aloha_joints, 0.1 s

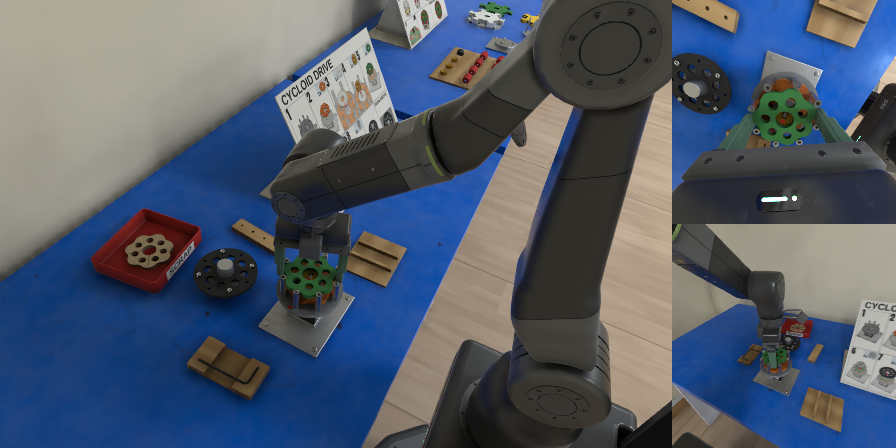R joints -5 24 105 0 51 74, 443 -30 120, 0 0 -100, -93 -36 0, 88. Torso joints 414. Base. Camera 220 444 736, 27 -67 -69, -89 -45 9
[-0.094, 0.417, 1.830, -0.003, 0.893, 1.295, 0.80, 0.414, 0.000, 0.000, 0.000]

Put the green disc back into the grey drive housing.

[-0.092, 0.419, 1.833, -0.003, 0.889, 1.292, 0.71, 0.414, 0.000, 0.000, 0.000]
